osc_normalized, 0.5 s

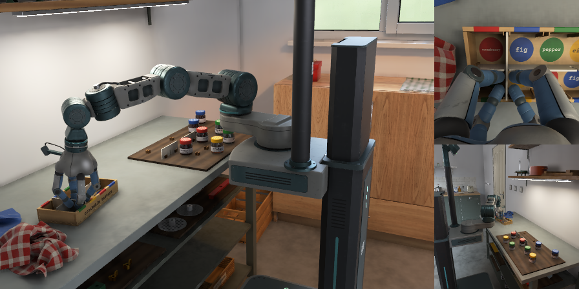R 496 459 44, 14 2 -99, -56 -82 -10, 17, tips 0 -18 157, 18 0 157, 0 18 157, -18 0 157. Base. Camera -393 1319 592, 43 -84 -32, -90 -44 -3

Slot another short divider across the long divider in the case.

[-0.001, -0.080, 0.393, 0.005, -0.042, 0.054, 0.74, 0.000, -0.009, 0.000, 0.016, 0.000, 0.000, 0.000, 0.009, 0.000, -0.006, 0.000, 0.000, 0.000, 0.000, 0.000]
